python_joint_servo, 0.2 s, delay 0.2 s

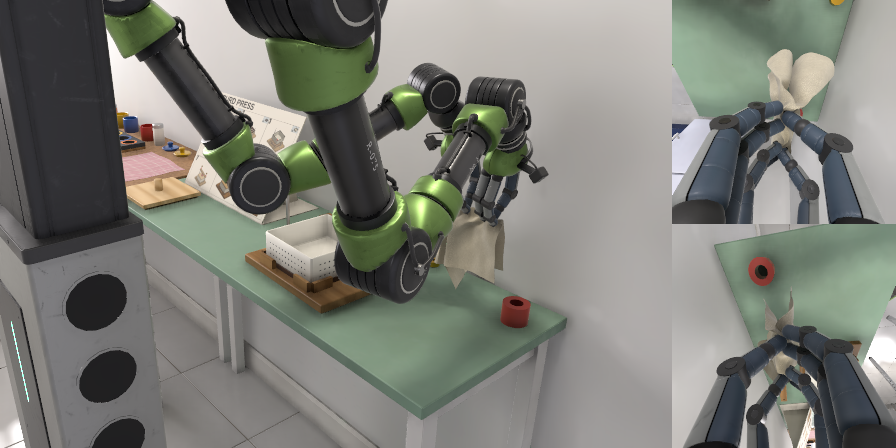R joints -12 18 106 -3 -84 -163, 604 -99 213, 0 15 -99, -100 5 0, 0, tips 0 -5 146, 12 7 146, -12 4 148. L joints -25 24 96 -8 -81 -156, 608 -31 213, -1 -15 -99, 100 -5 0, 0, tips 0 7 146, 12 -9 146, -12 -5 147. Torso joints 657. Base. Camera -292 -703 631, 60 70 -39, 76 -65 1
right.servo_j([-0.204, 0.319, 1.847, -0.051, -1.458, -2.848])
right.gripper.move(0.000)
right.move_thumb(0.000, -0.005, 0.146)
right.move_index(0.012, 0.007, 0.146)
right.move_middle(-0.012, 0.004, 0.148)
left.servo_j([-0.439, 0.426, 1.680, -0.140, -1.406, -2.721])
left.gripper.move(0.000)
left.move_thumb(0.000, 0.007, 0.146)
left.move_index(0.012, -0.009, 0.146)
left.move_middle(-0.012, -0.005, 0.147)
torso.move(0.657)
base.move(0.000, 0.000, 0.000)

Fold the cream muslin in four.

right.servo_j([-0.204, 0.320, 1.846, -0.051, -1.458, -2.848])
right.move_thumb(0.000, 0.009, 0.139)
right.move_index(0.012, -0.003, 0.142)
right.move_middle(-0.012, -0.009, 0.142)
left.move_thumb(0.000, -0.007, 0.138)
left.move_index(0.012, -0.001, 0.142)
left.move_middle(-0.012, 0.008, 0.141)
